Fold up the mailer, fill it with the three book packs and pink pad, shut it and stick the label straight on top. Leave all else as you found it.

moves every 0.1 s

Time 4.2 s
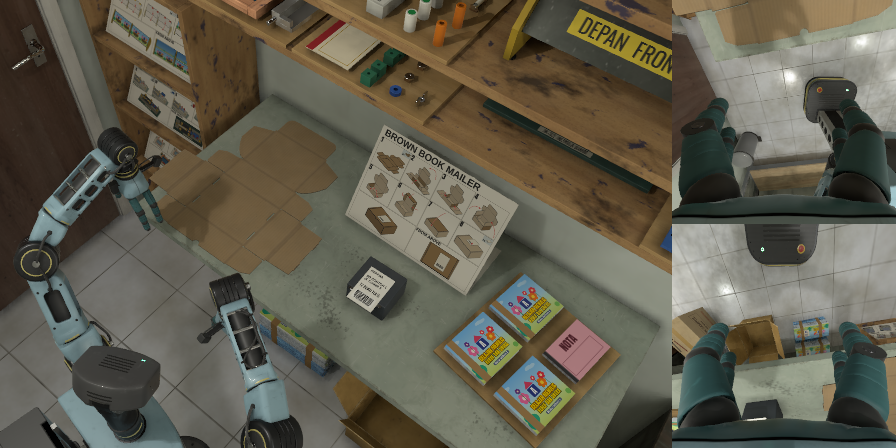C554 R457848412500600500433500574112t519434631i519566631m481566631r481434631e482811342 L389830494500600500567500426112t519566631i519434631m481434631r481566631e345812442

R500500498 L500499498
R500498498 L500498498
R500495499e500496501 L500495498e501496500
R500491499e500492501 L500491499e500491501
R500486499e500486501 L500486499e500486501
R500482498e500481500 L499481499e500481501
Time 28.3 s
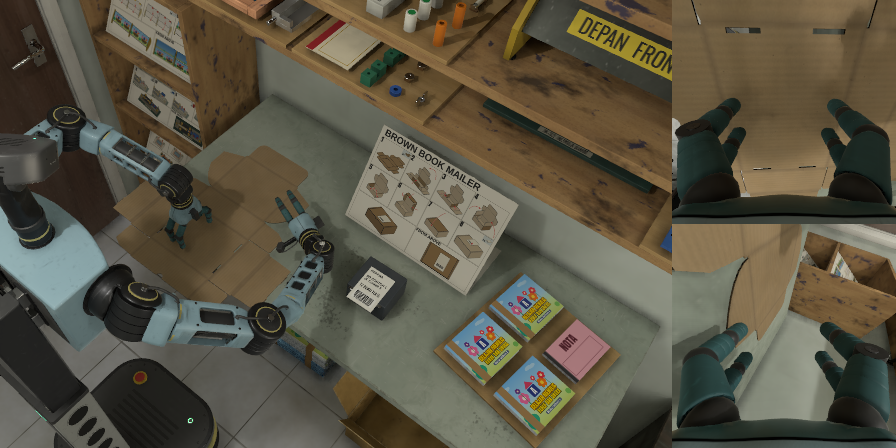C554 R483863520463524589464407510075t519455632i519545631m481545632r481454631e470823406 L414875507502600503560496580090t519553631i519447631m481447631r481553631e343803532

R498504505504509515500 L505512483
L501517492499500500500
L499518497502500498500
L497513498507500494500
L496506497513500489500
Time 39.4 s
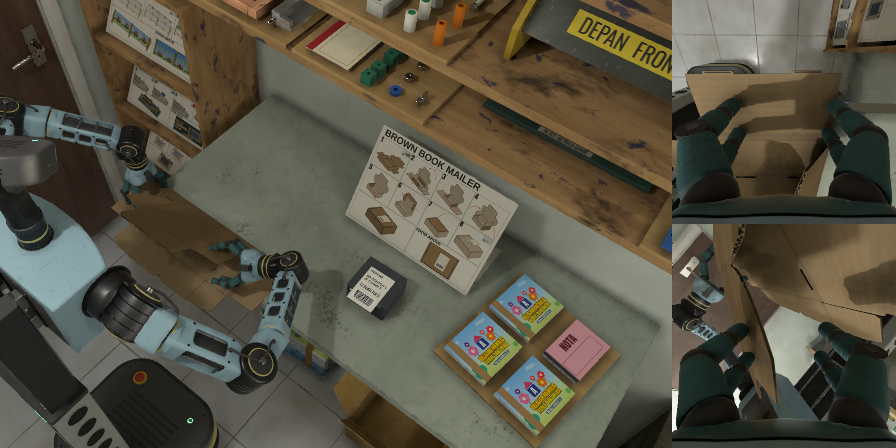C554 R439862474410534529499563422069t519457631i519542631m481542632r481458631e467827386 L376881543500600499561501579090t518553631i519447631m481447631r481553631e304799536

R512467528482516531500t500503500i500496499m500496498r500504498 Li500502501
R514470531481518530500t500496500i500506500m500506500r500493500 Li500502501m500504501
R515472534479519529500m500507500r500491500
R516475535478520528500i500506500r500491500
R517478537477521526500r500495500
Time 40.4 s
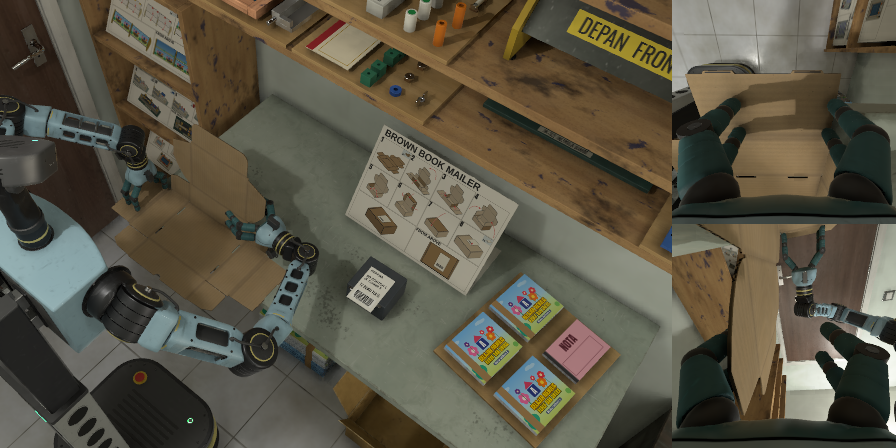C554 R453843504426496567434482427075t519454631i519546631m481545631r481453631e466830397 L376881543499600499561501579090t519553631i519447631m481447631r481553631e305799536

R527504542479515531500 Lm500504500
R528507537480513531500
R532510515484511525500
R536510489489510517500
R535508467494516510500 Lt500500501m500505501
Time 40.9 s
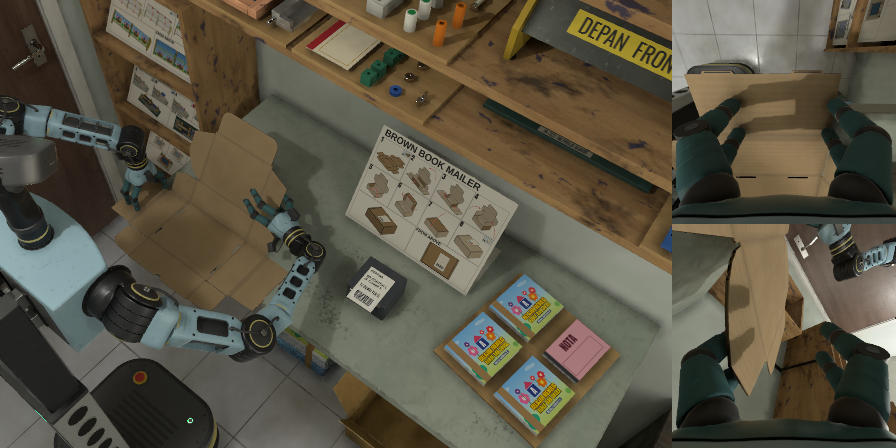C554 R466846514441490580439440448075t519454631i519546631m481545631r481454631e465831404 L376881543500600499561501579090t519553630i519446631m481446631r481553631e304799536

R531506459496522506500
R519503468498519503500 Li500503501
R509501482 Lt499500500
Lr500499501
Li500502501
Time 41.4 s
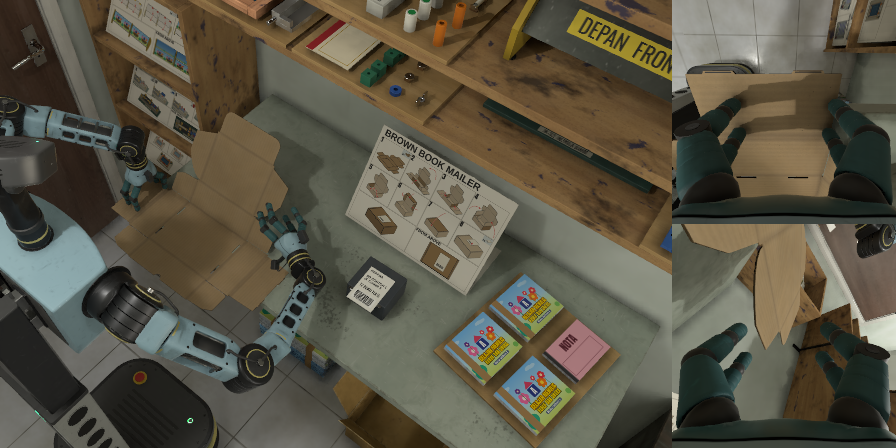C554 R475847503460491591433436464075t519454631i519546631m481545631r481454631e465831387 L375881543499600499561501579090t518554631i519447631m481447631r481554631e304799536

hold
Lt500499501m500505502
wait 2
R499501502 Li500502501
hold
Lr500499500
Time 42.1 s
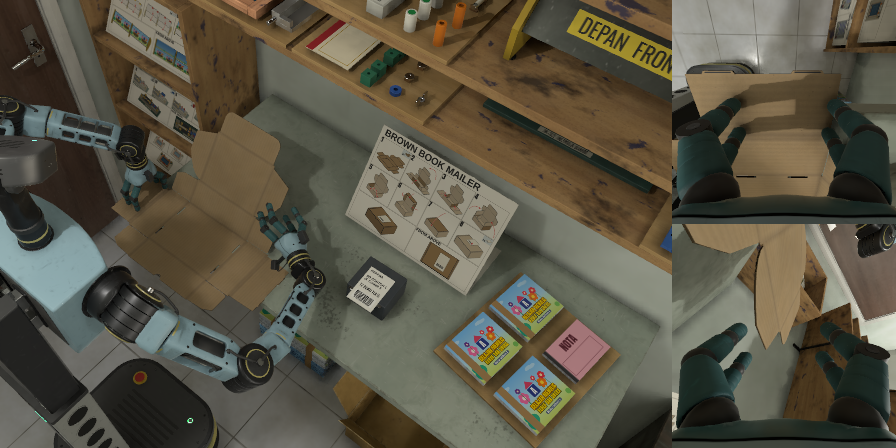C554 R475848503460490591433436464075t519454631i519546631m481545631r481454631e465831387 L376881543500600499561501579090t518553632i519447631m481447631r481553631e304799536

Lt500499500
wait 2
Re504494500 Lr500499500
Re510486501 Lt501499500m500506501
R499499501e515479501
Re517475502
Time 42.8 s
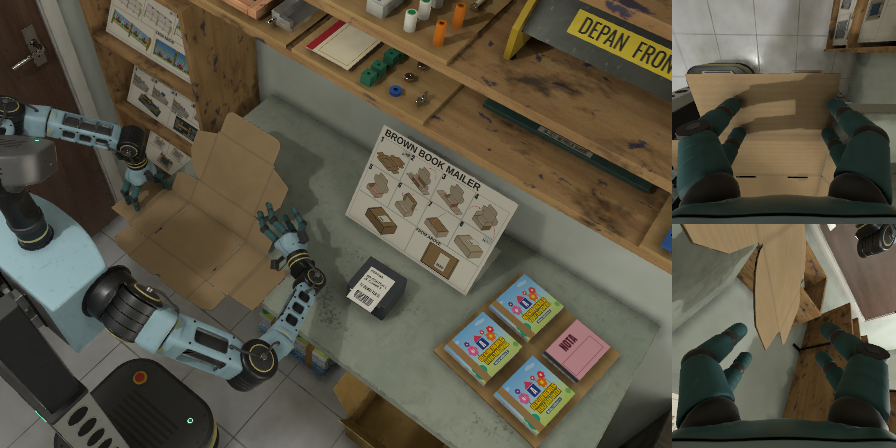C554 R475848503460490591433436463075t519454631i519546631m481545631r481454631e467828388 L376881543499600499561501579090t519553631i519447631m481447631r481553631e305799536

Re517474504 Lt500499500
Re516474506
Re515475508
Re513475508
Re512476510
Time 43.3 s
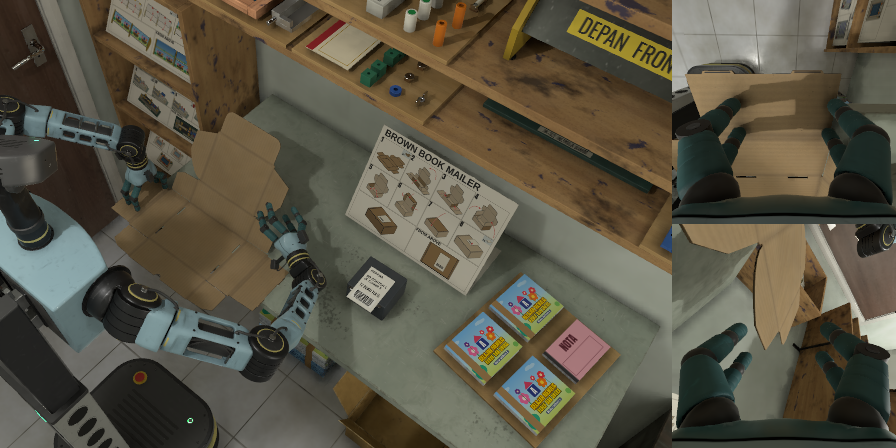C554 R475848503460490591433435463075t519454631i519546631m481545631r481454631e473817390 L376881543499600499561501579090t519553631i519447631m481447631r481553631e305799536

Re511476511
R496501501499500499500t500504497i500496495m500496495r500505495e510477511 L498507499t500505500i500497500m500500501r500505500
R478503500497499495500t500512487i500486484m500486484r500515484e507481502 L495499494t500514500i500487500m500491501r500514500
R456506500495498490500t500516482i500484482m500484482r500517482e504486493 L492490488501498499500t500515500i500485500m500488501r500516500
R439507499494497486500t500510491i500492495m500492495r500508495 L493485484501494499500t500513498i500487499m500486499r500515498
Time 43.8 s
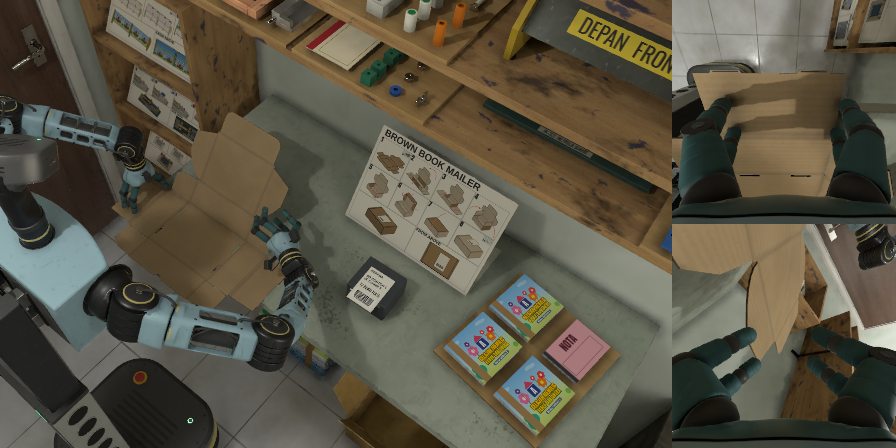C554 R467849504459496591429439465047t519469617i519532617m481531617r481469617e477809392 L374880541500600500560501580112t519567631i519435632m481438632r481567631e303799536

R431507497493495484500t500505498i500490497m500490497r500510497 L498482483501489499500t500504499i500496499m500491498r500507498
R430507495492495483500t500500499i500500499m500500499r500500499 L506487485501482500500t500498500i500501500m500497499r500499500
R431509495492494481500t500506496i500490494m500490494r500510494 L513493488500476500500t500496501r500496501
R431511494491494479500t500501495i500500495m500501495r500499495 L517497490500472500500m500501500
R432512493490493477500t500503498i500495497m500495497r500505497 L518499490500471500500
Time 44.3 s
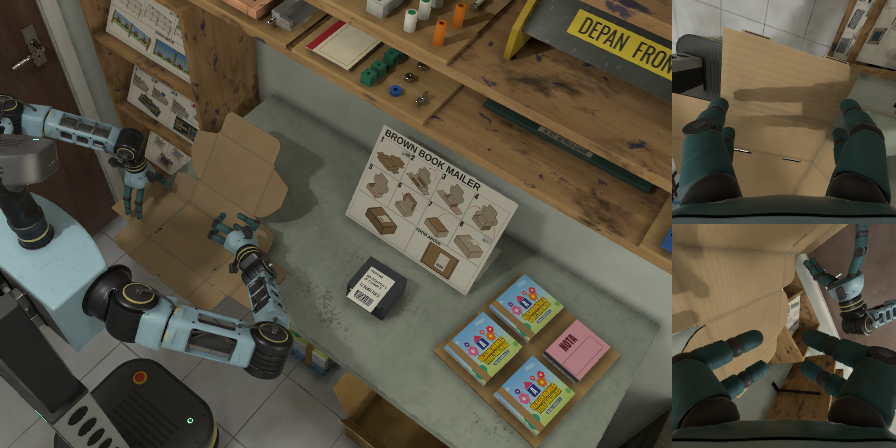C554 R439854502455517587417455466035t519473613i519525613m481525613r481475613e477808387 L378875536500600500534500594112t519566631i519434631m481434631r481567631e304798536

R434513490488492475500t500498500i500504500m500505500r500496500 L518499490500471500500
R438513488487492473500t500499499i500503499m500503499r500497499 L519498490500471500500
R444514486487492471500t500499499 L519498490500471500500e520502502
R451515485486492470500 L518498490500471500500e520500502
R458516483486491470500r500499500 L518499491500471499500e518502501
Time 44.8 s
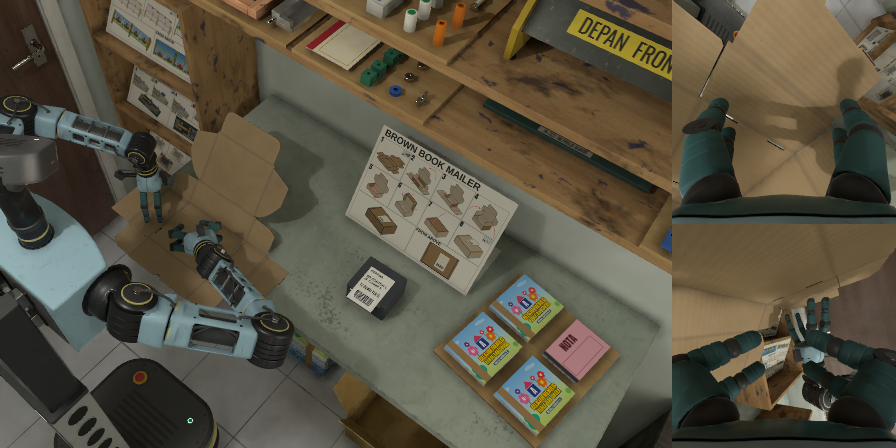C554 R415860496459549577409484462039t519472612i519528612m481528612r481472612e477808393 L386875532499600500492500600112t519566631i519434631m481434631r481566631e312800537

R464516482486491470500e502494539 L517500492500470499500
R470516480486492470500 L516502493500470499500
R475516480486492470500 L515503494500470500500
R480517479485492470500 L515503496500471500500
R484517479485492469500 L515503496500471500500
